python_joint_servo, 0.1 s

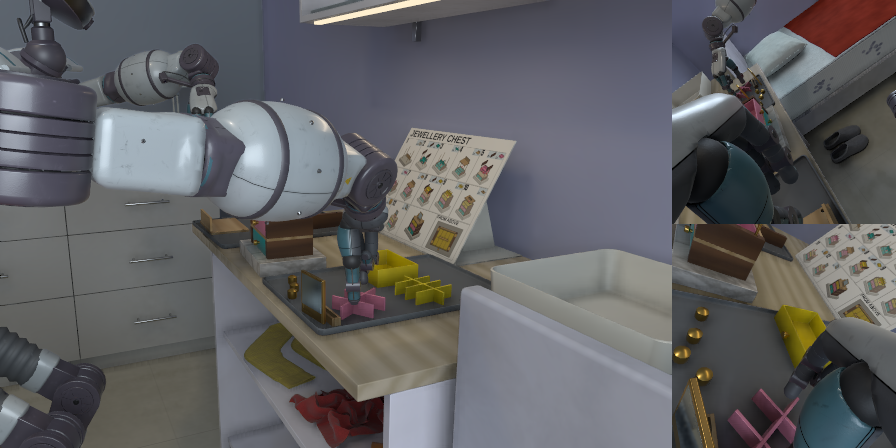R joints 127 64 -100 105 113 -47 -40, 716 -247 52, 2 5 -100, 36 93 6, 39, tips 22 17 153, 21 99 154, 8 55 93. L joints 134 104 -83 130 129 -77 -50, 422 393 220, 1 -5 -100, -22 97 -5, 23, tips 21 -37 153, 33 -80 155, 9 -80 154. Torso joints 293. Base. Camera 529 -1208 388, 15 96 -23, 99 -15 0
right.servo_j([2.214, 1.125, -1.753, 1.825, 1.978, -0.825, -0.705])
right.gripper.move(0.039)
right.move_thumb(0.022, 0.017, 0.153)
right.move_index(0.021, 0.099, 0.154)
right.move_middle(0.008, 0.055, 0.093)
left.servo_j([2.342, 1.812, -1.452, 2.267, 2.253, -1.344, -0.878])
left.gripper.move(0.023)
left.move_thumb(0.021, -0.037, 0.153)
left.move_index(0.033, -0.080, 0.155)
left.move_middle(0.009, -0.080, 0.154)
torso.move(0.293)
base.move(0.000, 0.000, 0.000)

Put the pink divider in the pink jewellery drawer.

right.servo_j([2.213, 1.125, -1.753, 1.826, 1.977, -0.823, -0.706])
right.move_middle(0.009, 0.055, 0.093)
left.move_thumb(0.021, -0.036, 0.153)
left.move_middle(0.009, -0.081, 0.154)
